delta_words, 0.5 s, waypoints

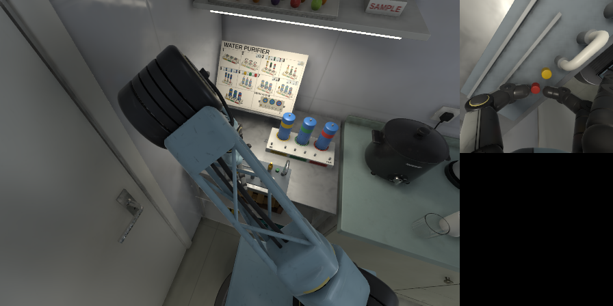R -3 853 521, 0 100 0, 34 0 -94, 22, tips 0 -24 158, 30 123 158, 0 21 160, -30 122 159. Base. Camera 1673, 0 81 59, 100 0 0

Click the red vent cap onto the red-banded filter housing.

R right 1 up 1 close 11t500506500i500502499m500493500r500502498 B500500500
